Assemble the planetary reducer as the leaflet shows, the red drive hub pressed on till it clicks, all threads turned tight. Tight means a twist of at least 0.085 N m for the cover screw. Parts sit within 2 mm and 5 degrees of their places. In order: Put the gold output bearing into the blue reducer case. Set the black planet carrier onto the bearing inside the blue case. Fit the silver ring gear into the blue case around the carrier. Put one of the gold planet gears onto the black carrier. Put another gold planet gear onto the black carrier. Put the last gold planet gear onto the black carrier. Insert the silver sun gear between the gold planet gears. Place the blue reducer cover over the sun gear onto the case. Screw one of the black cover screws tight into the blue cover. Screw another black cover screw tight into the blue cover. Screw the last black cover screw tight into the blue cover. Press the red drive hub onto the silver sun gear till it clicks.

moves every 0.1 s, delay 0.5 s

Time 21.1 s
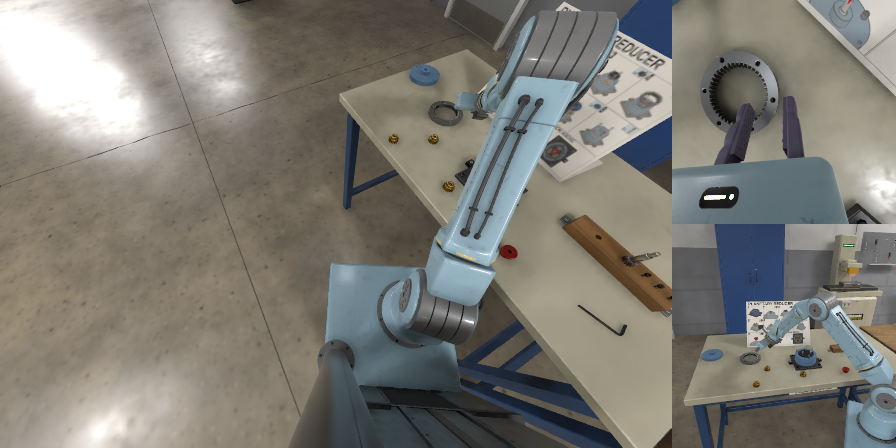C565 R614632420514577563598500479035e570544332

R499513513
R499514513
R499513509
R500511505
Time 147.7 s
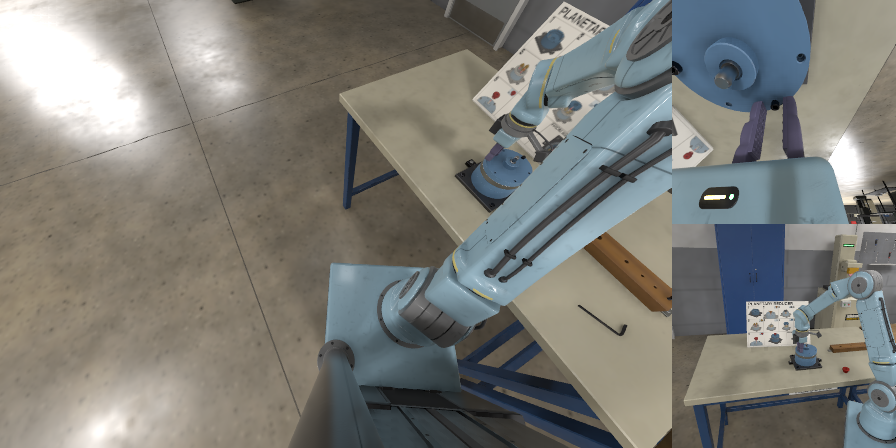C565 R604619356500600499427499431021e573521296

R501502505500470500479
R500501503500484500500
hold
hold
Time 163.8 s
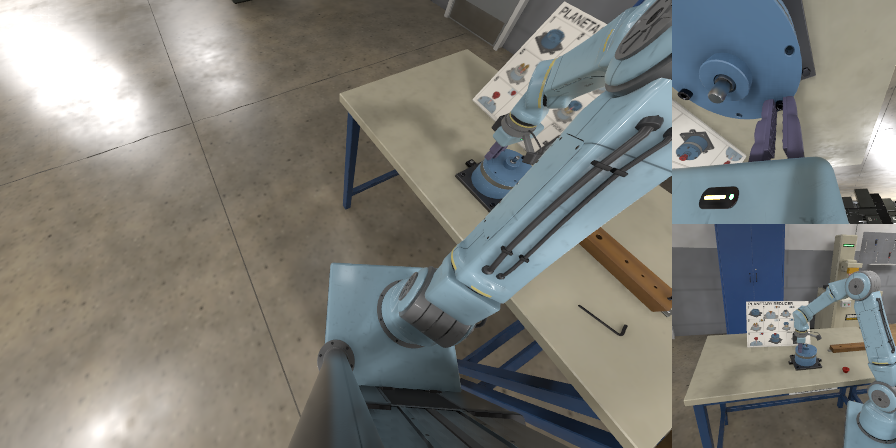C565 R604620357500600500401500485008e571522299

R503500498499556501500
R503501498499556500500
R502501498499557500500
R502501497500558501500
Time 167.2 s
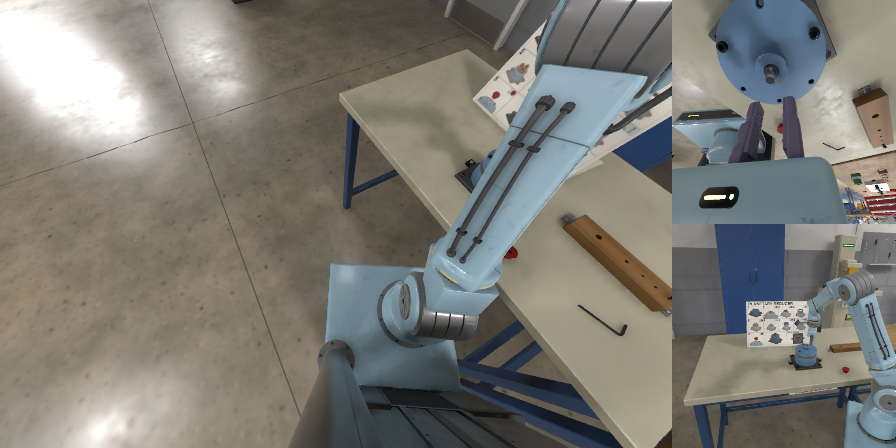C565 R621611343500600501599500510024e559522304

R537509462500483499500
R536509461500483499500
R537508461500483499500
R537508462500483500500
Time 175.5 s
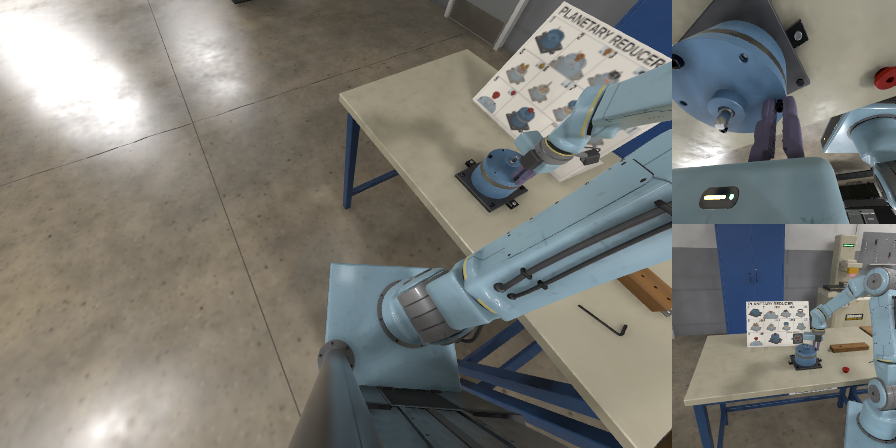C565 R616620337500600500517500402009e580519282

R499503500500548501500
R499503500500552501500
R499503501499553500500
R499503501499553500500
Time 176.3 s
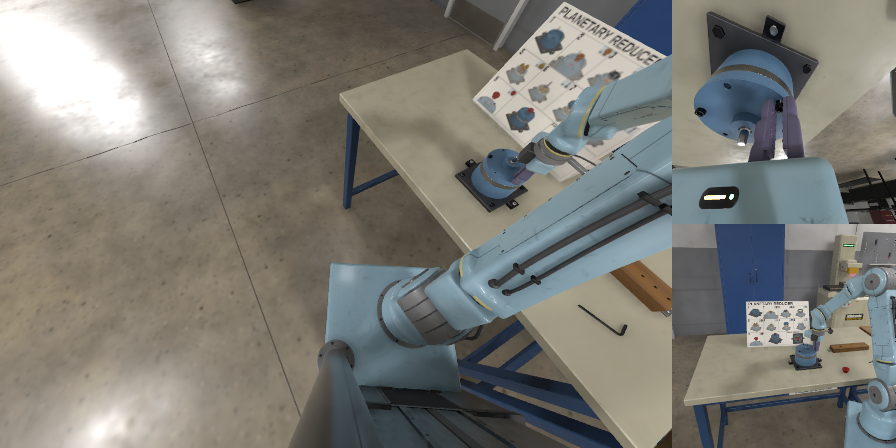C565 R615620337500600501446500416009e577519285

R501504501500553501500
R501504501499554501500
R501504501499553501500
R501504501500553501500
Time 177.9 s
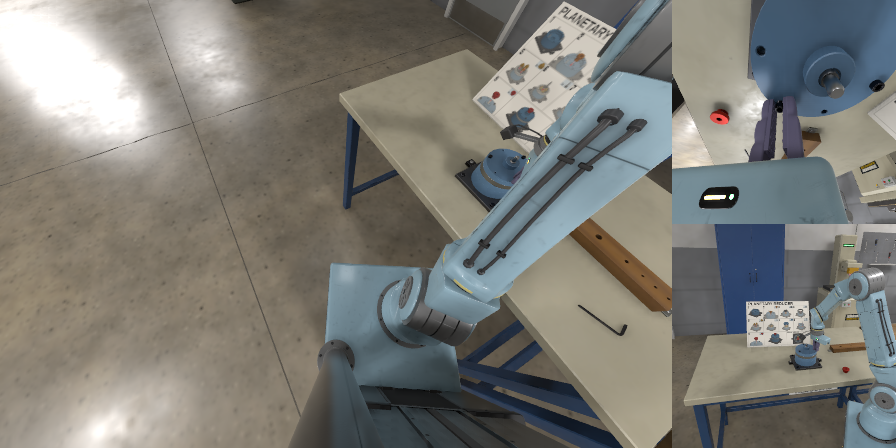C565 R617620339501600500563500578008e565520297

R499505499500553501500
R499505499500542500500
R499505500500528500500
R500505500500513500500
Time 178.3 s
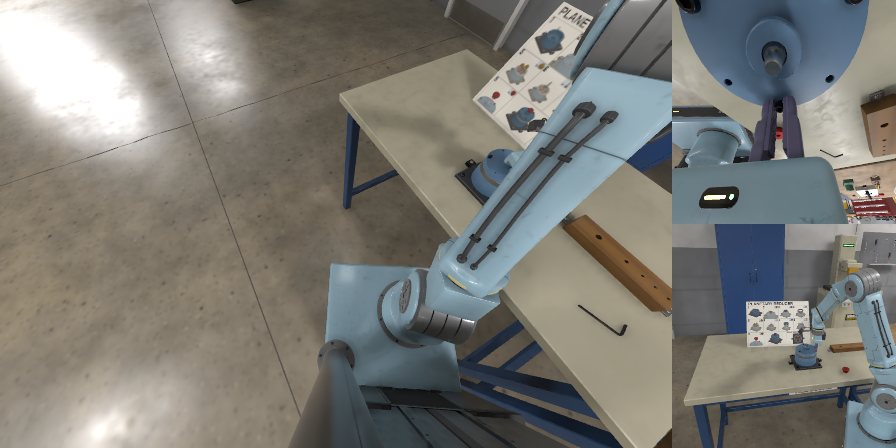C565 R617620338500600500600500505008e562520301

R501504499500503501512
R503503497
R504502497500495500500
R504501498500484499500
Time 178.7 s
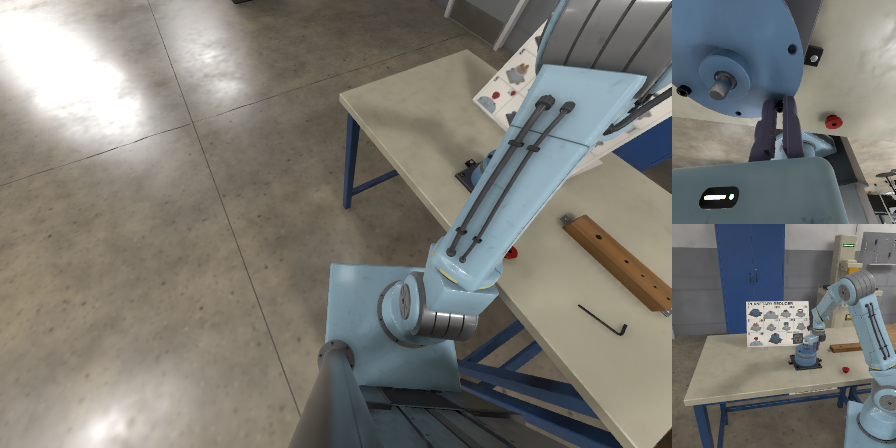C565 R617620337501600500575499434008e557522306

R503501501500469499500
R502501503500454500500
R502501505500445500500
R501501506500442499500
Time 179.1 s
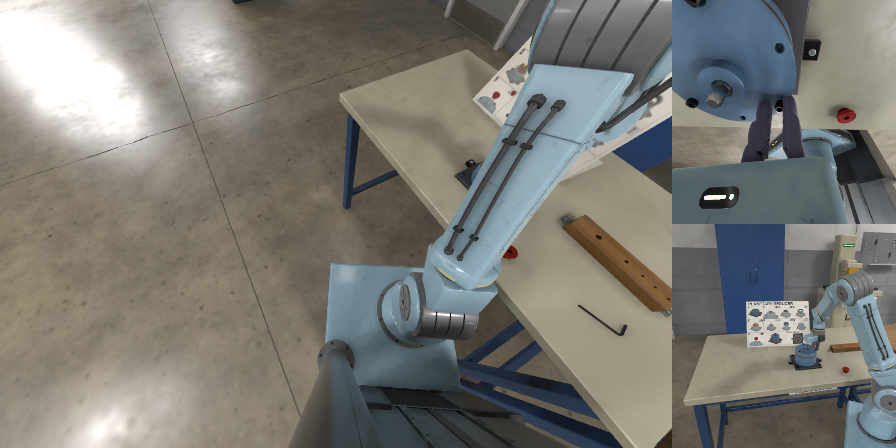C565 R617620337500600500567500426019e557522306

R500500506500442499500
R499500505500441500500
R498500503500443500500
R497500503500444499500
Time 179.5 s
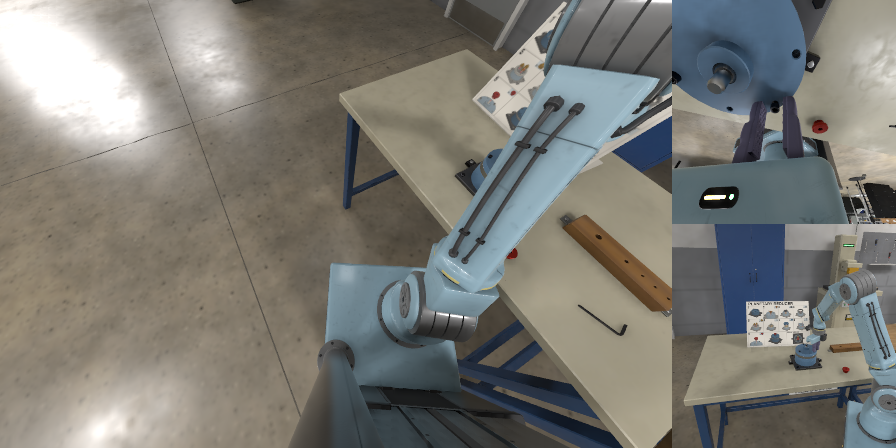C565 R618620337500600500592500462021e560521303

R496499503500444499500
R496499502500445500500
R495500501500445500500
R495500500500445500500
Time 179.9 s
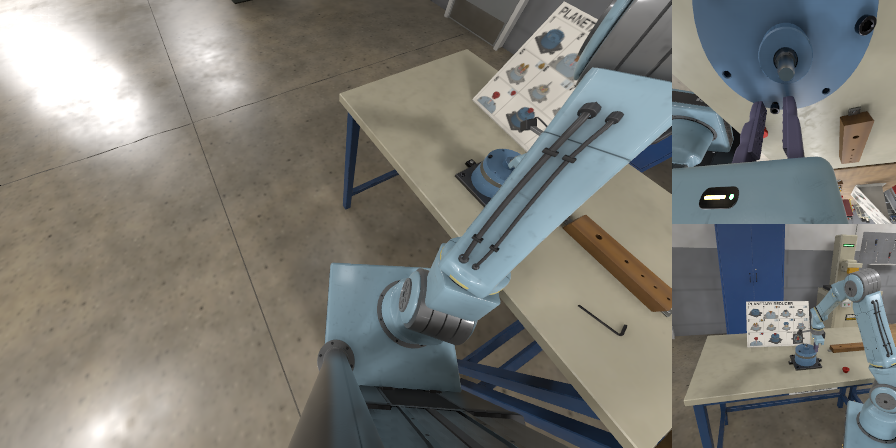C565 R618620339500600500588500548021e564520300

R495500499500444499500
R496499497500446499500
R496499497500448500500
R497500497500448500500
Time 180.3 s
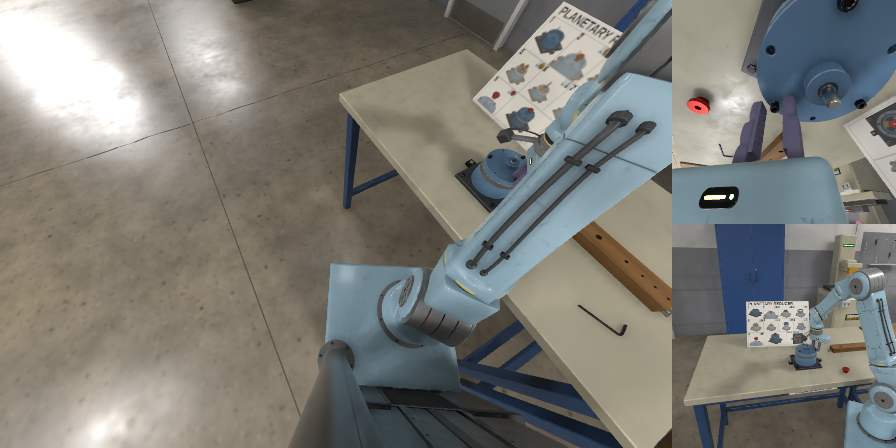C565 R616620340500600500513500599021e568519295

R498500496500448499500e507499490
R499500495500447499500
R500500495500447500500
R500500496500446500500
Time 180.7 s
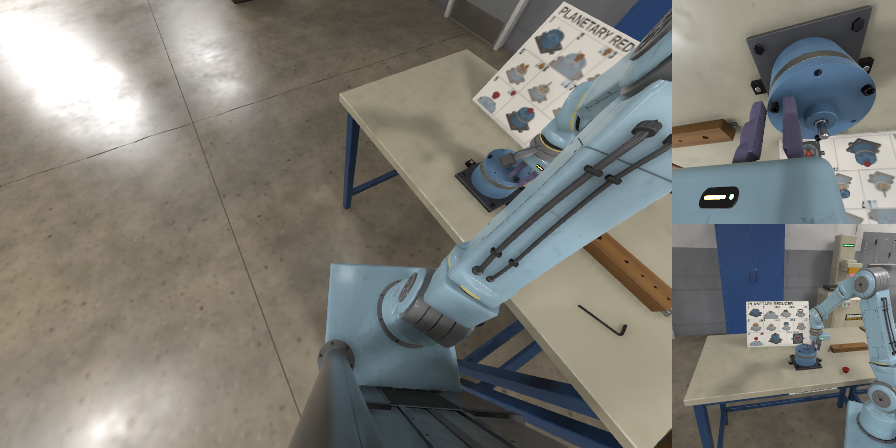C565 R614620339500600500435500576021e570519291

R501499496500448499500
R502499496500448499500
R503500497500448500500
R504500497500447500500
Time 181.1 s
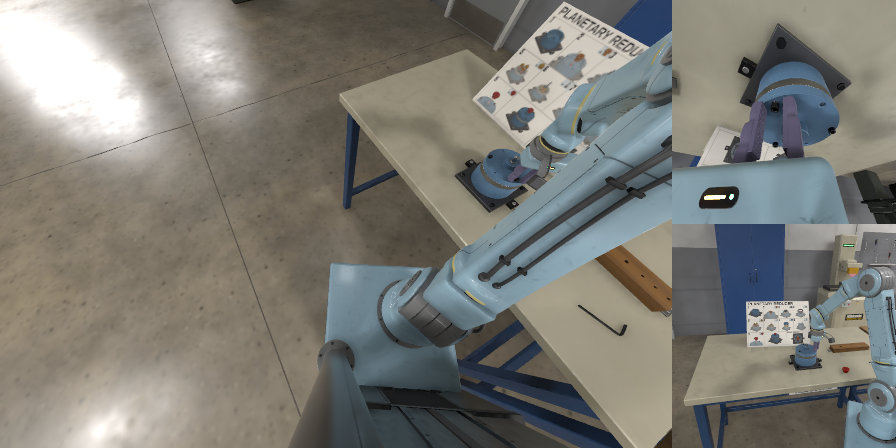C565 R614620338500600500402500518021e572518288

R504501498500447500500
R504501499500448500500
R504502502500457500500
R502502504500467500479
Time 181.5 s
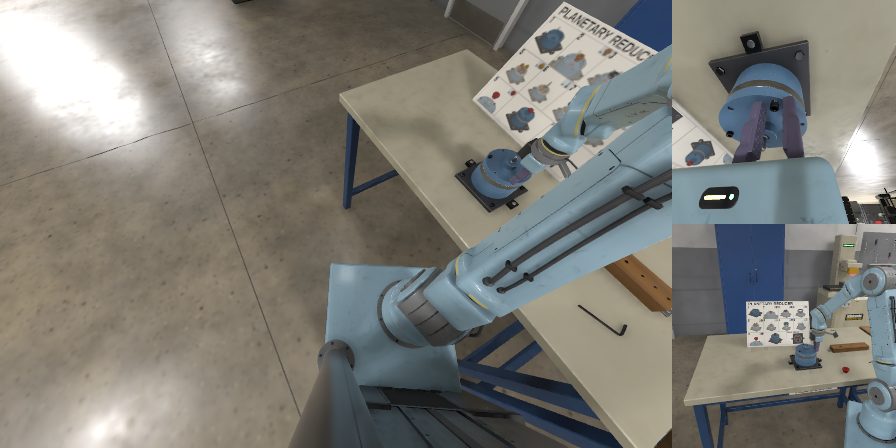C565 R614619336500600500419500441021e574518285

R501501503500481500500
R500500501
hold
R500500500500500500500
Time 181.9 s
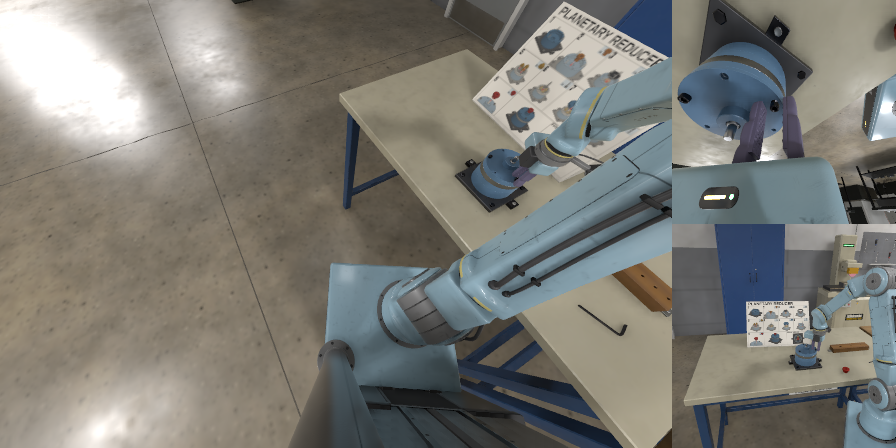C565 R616620335500600500494500400021e578519283

hold
hold
hold
R499500500500513500500
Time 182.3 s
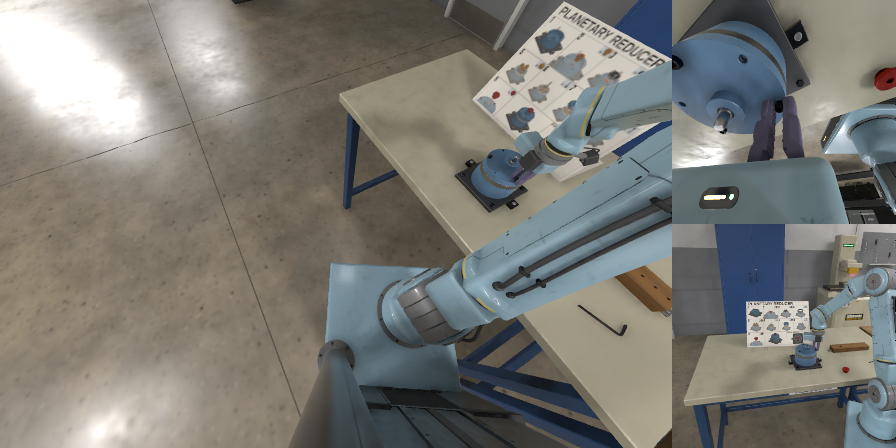C565 R616620337500600500518500402009e579519283

R499500500500526500500
R499500500500539500500
R498500500500548500500
R498500501500551500500
R498500501500553500500
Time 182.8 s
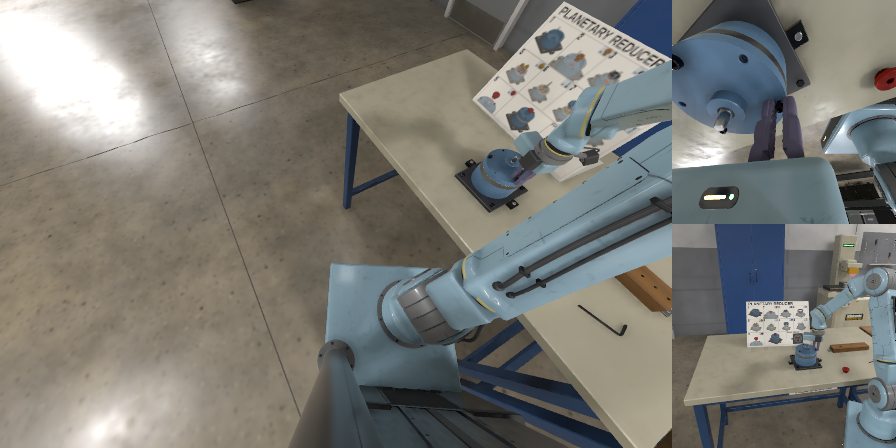C565 R616620337500600500515500401009e579519283

R499500501500553500500
R499500501500553500500
R499500502500552500500
R500500502500552500500
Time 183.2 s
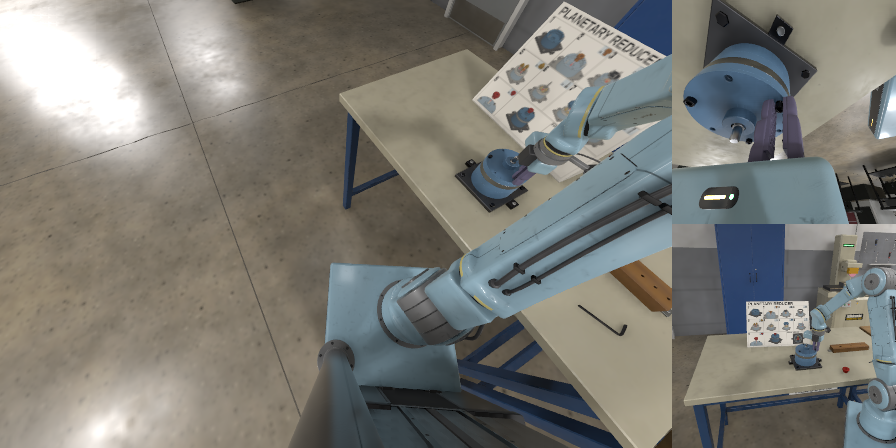C565 R616620337500600500464500407009e577519285

R500500502501553501500
R501500502501553501500
R501500501500552501500
R501500501500553501500
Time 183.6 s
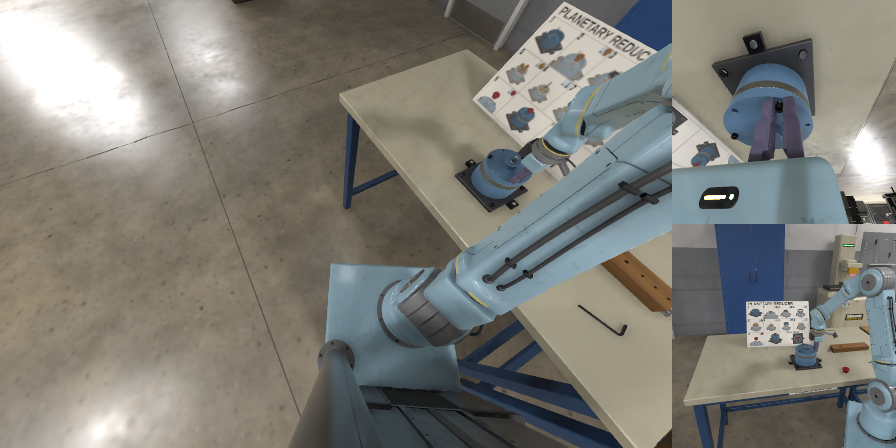C565 R615620337500600500408500461009e574518287

R501500501500553501500
R502500501500554501500
R502500500500554501500
R502500500500555501500e497501506
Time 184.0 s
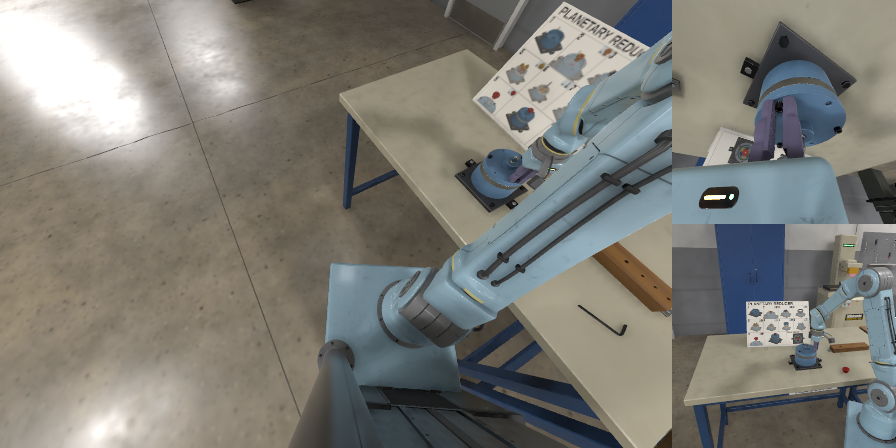C565 R615620338500600501408500539009e571519290

R502501499500556501500
R502501499500556501500
R501501499500555501500
R501501498500555501500
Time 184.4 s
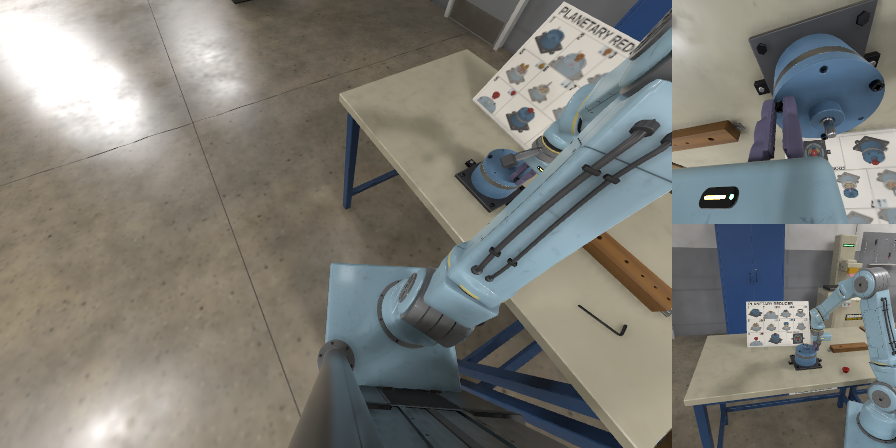C565 R616620339500600501474499597009e568519294

R501501498500556501500
R500501498500556501500
R500501498500557500500
R500501498500557500500
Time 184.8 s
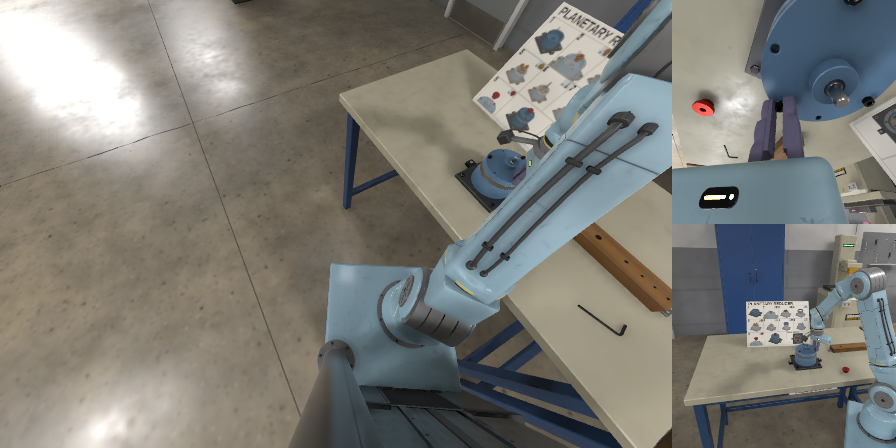C565 R617620339500600500546500589009e566519296

R499501498500558501500
R499501498500553500500
R499501499500541500500
R499501499500526501500
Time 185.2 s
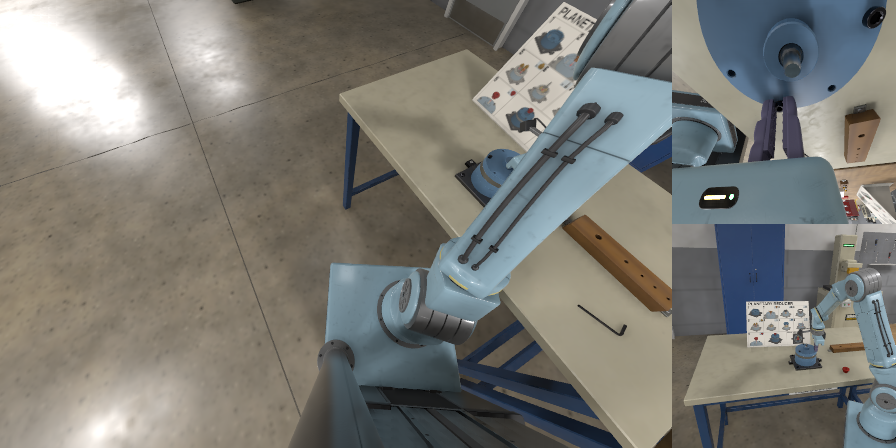C565 R617620338500600500597500525009e563520300

R499501500500512500500
R501501499500503500512
R502499497
R503498497500494500500
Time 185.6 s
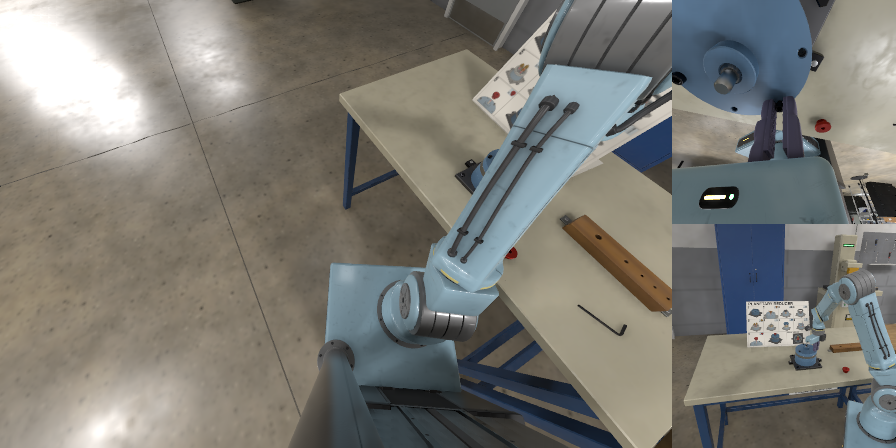C565 R617620337501600499583499444009e557522305

R503498499500482500500
R502499502500468500500
R502500503501454500500
R502500504501445499500
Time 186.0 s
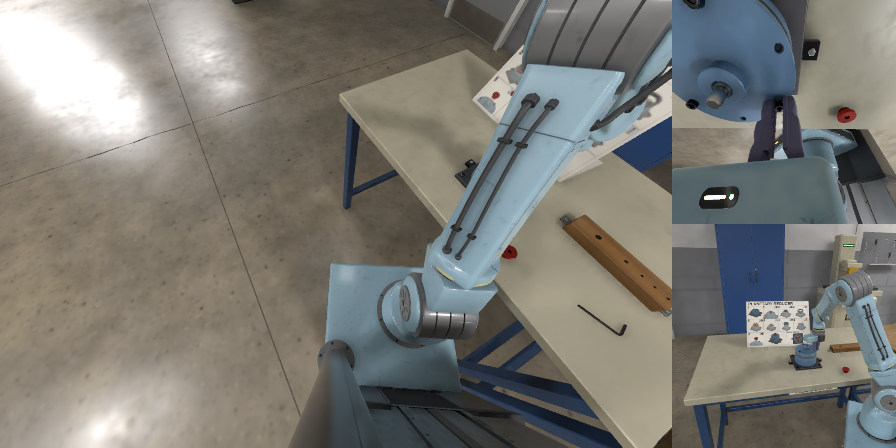C565 R617620337500600499566499425012e556523307

R501499505500443499500
R499499506500442499500
R499500505500442500500
R498500504500442500500
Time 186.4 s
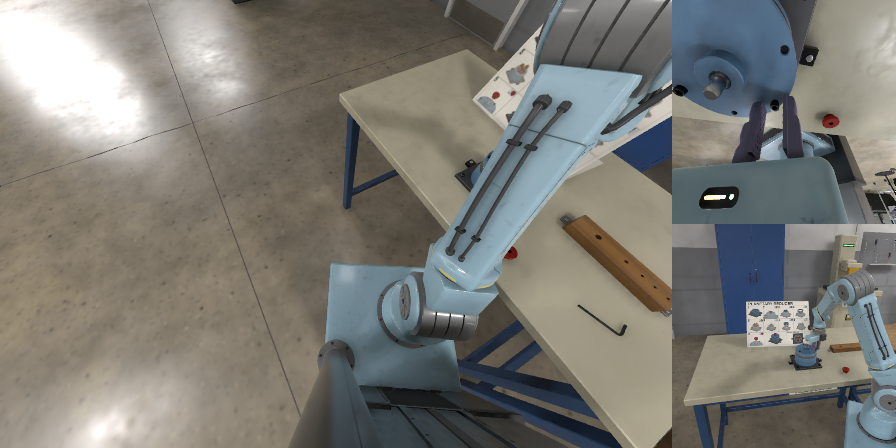C565 R618619336500600500588500453021e559521304

R497500503500443499500
R496500502500445499500
R495500502499445499500
R495500501499445500500e508498489
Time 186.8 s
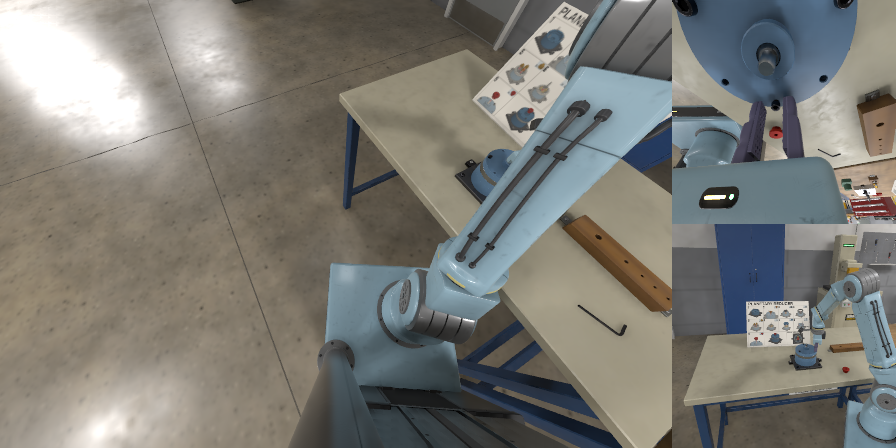C565 R618619338501600500596499526021e563520300

R495500500500445500500
R496500499500445500500
R495500498500446499500
R497500497500447499500
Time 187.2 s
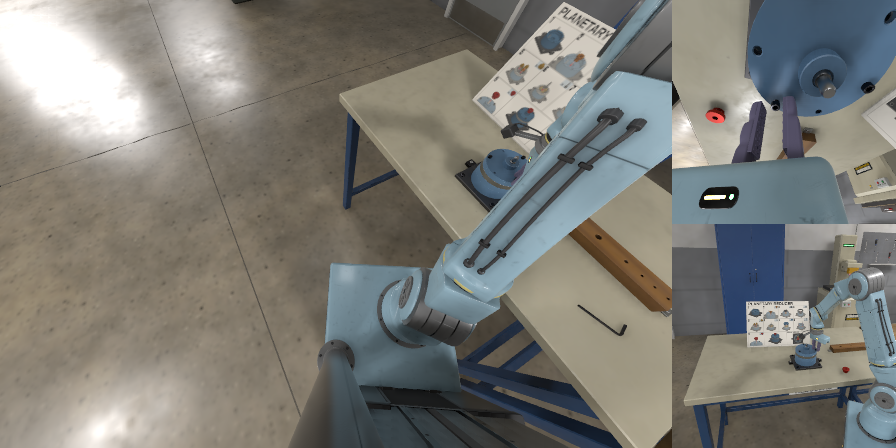C565 R617620340500600500533499594021e567519296

R498499496500448500500
R498500496500447500500
R498500496500447500500
R499500496500448499500
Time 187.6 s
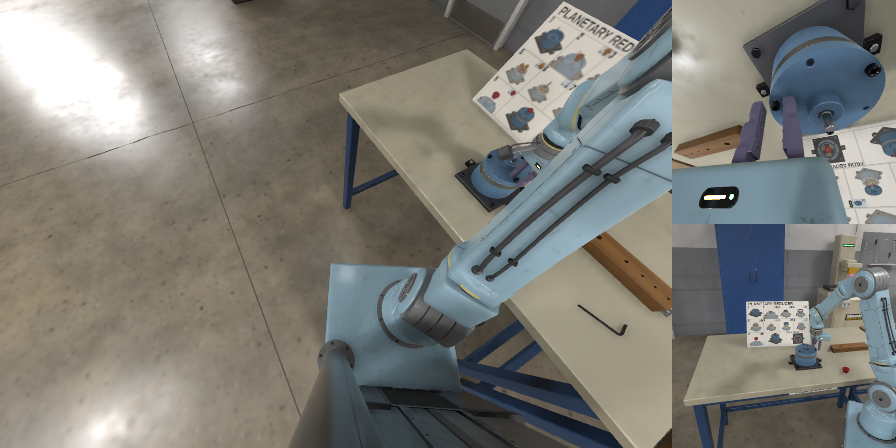C565 R615619340500600500452500588021e569519292

R500500496500448499500
R501500495500448500500
R503500496500447500500
R503500496500448500500
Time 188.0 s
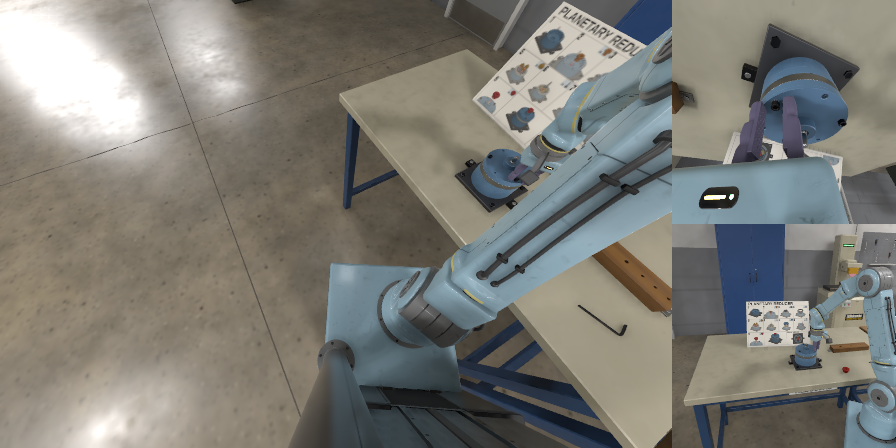C565 R614619338500600500407500536021e571518289

R503500497500448500500
R504501498500447499500
R505501499500448499500
R503502502500456500500
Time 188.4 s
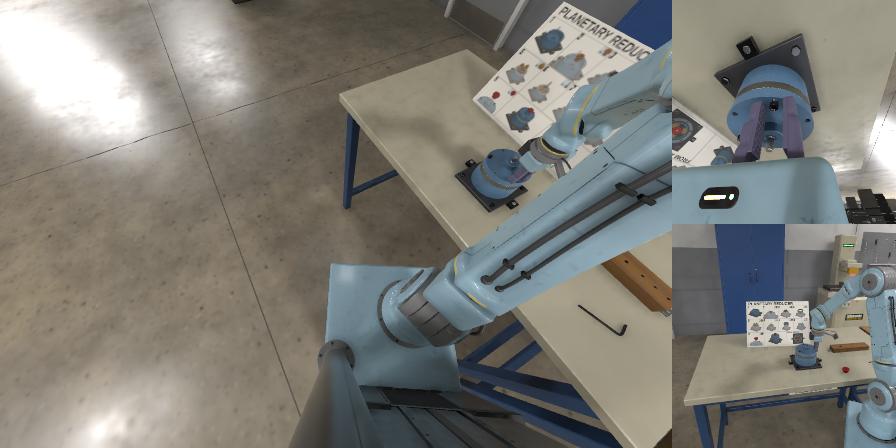C565 R614619336500600500414499449021e574518285

R502502505500467500479
R501501504500482500500
R500500501500494500500
R500500500
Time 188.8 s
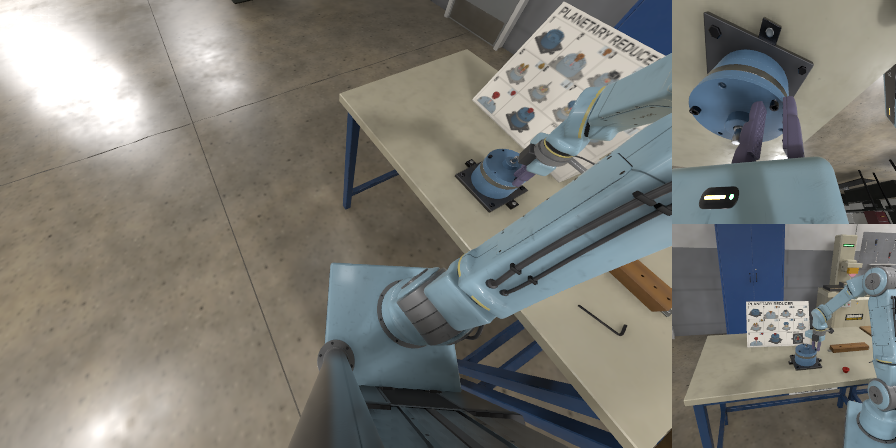C565 R615620335500600500467500406021e576518284

hold
hold
hold
hold
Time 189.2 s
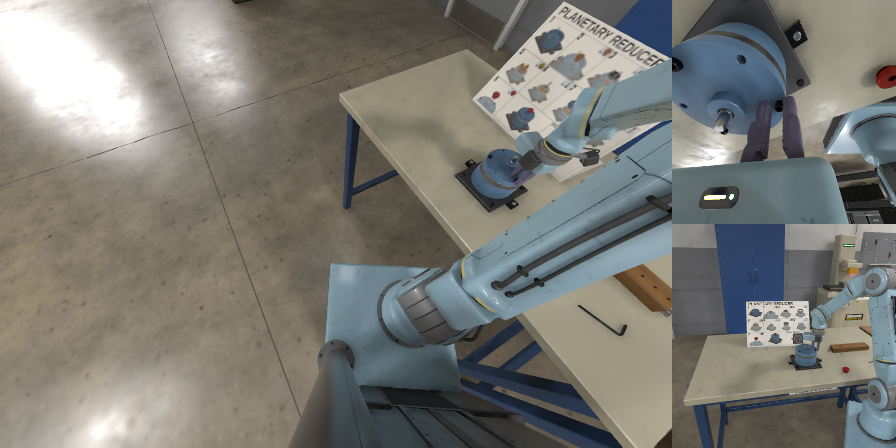C565 R616620337500600500517500401009e579519283

R500500499500512500500
R499500499500526501500
R499500500500539501500
R498500500500548500500
R498500500500552500500
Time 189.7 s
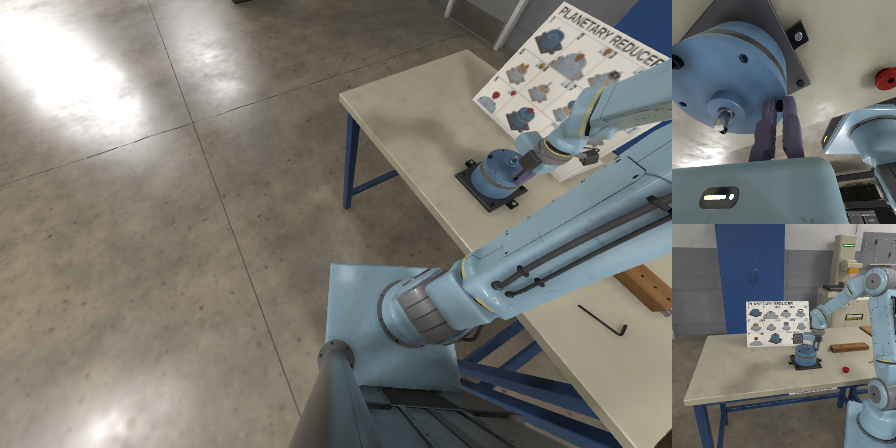C565 R616620337500600500517500401008e579519283

R498500501500552500500
R499500501500552500500
R499500501500553500500
R499500501500553500500
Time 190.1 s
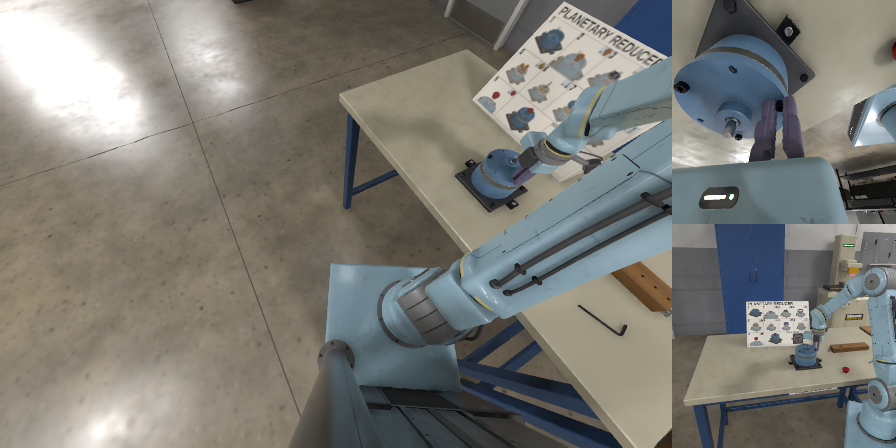C565 R616620337499600500482500402008e577519284

R500500501500553501500
R500500501500553501500
R500500501500553501500
R501500501500553501500
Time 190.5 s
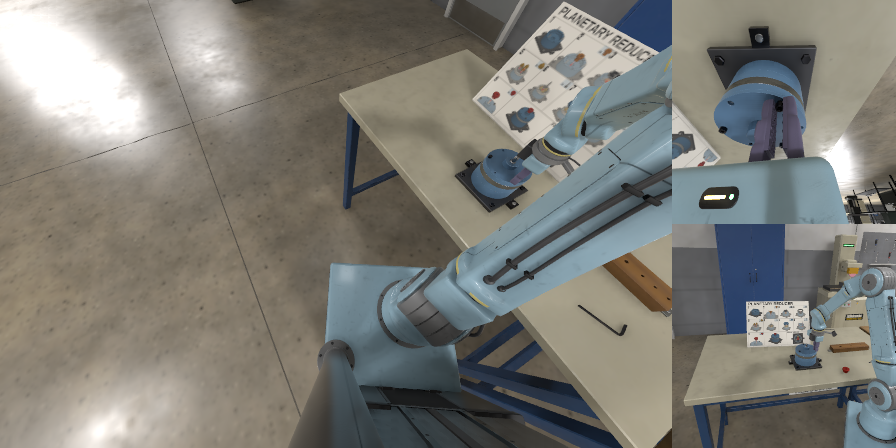C565 R615620337500600500412500452008e573518287

R501500501499553501500
R501500501499553501500
R501500500500554501500e497501505
R502500500500554500500
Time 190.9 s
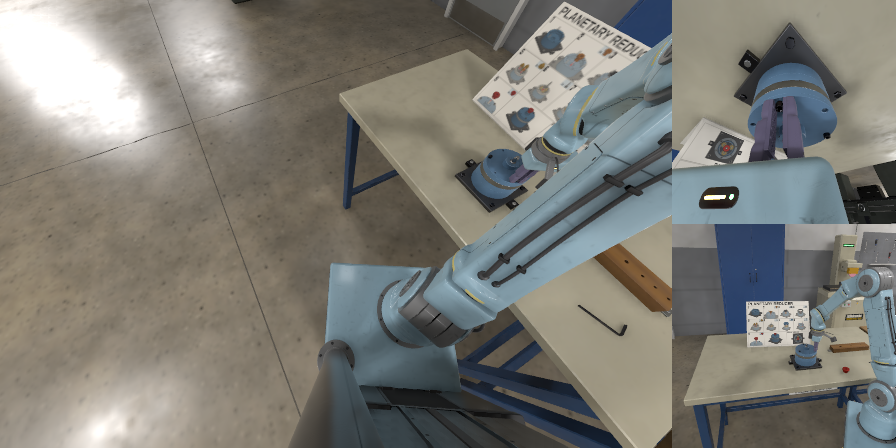C565 R615620338500600501404500529008e571518290

R502500500500554501500
R502501500500555501500
R502501499500556501500
R501501499500555501500
